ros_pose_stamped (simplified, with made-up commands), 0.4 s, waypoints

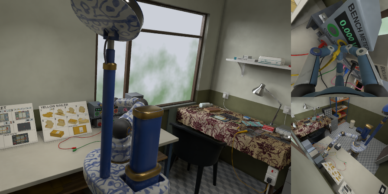R 759 -261 148, 77 0 -63, 29 -88 36, 8, tips 0 -14 146, 9 5 143, -10 7 146. Base. Camera -874 604 818, 75 -61 -26, -61 -79 9
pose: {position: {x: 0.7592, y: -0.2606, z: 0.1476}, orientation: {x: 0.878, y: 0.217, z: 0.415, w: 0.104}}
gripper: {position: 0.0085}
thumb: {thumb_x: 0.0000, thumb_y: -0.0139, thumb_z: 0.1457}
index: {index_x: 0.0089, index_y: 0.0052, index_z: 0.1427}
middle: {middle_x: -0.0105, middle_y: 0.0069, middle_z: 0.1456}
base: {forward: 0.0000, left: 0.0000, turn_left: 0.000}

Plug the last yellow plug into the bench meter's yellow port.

pose: {position: {x: 0.7633, y: -0.2606, z: 0.1474}, orientation: {x: 0.877, y: 0.216, z: 0.415, w: 0.105}}
gripper: {position: 0.0006}
thumb: {thumb_x: 0.0000, thumb_y: -0.0030, thumb_z: 0.1408}
index: {index_x: 0.0025, index_y: 0.0012, index_z: 0.1397}
middle: {middle_x: 0.0006, middle_y: -0.0056, middle_z: 0.1376}
base: {forward: 0.0001, left: 0.0000, turn_left: 0.000}
